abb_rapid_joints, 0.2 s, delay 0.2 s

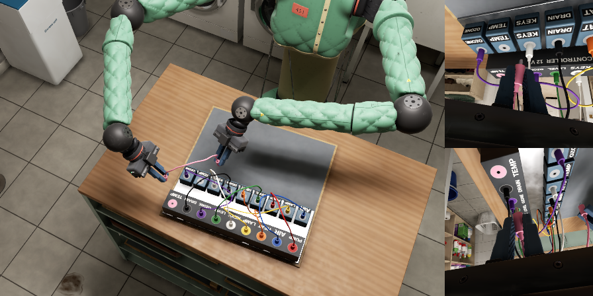R joints 96 43 -97 71 129 -72 -68, 959 -257 204, 0 61 -80, -100 0 0, 12. L joints 99 21 -103 106 57 -65 70, 810 -119 149, 58 -20 -79, 41 91 7, 12. Torso joints 657. Base. Camera 1513 183 1541, -47 -19 -86, -37 93 -1
T_ROB_R: MoveAbsJ [96.3,42.9,-97.2,71.5,129.1,-72.1,-67.9], vmax, fine, tool0;
T_ROB_R: g_MoveTo 12.2;
T_ROB_L: MoveAbsJ [98.9,21.5,-103.0,106.1,57.3,-65.0,69.6], vmax, fine, tool0;
T_ROB_L: g_MoveTo 12.2;
Set_torso [656.9];
Set_base [0.0,0.0,0.0];

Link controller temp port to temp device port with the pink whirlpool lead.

T_ROB_R: MoveAbsJ [89.2,40.2,-94.2,65.9,133.9,-68.1,-74.8], vmax, fine, tool0;
T_ROB_R: g_MoveTo 0.5;
T_ROB_L: MoveAbsJ [94.2,17.0,-102.6,99.8,46.4,-62.3,78.8], vmax, fine, tool0;
T_ROB_L: g_MoveTo 0.4;
Set_torso [655.0];
